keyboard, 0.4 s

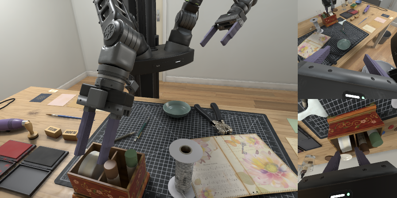R -133 279 273, -27 80 -54, 93 6 -37, 47. L 260 150 746, -65 62 -44, -40 22 89, 110. Camera 400, -2 48 88, 100 4 0

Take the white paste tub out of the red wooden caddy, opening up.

R> f6 x3
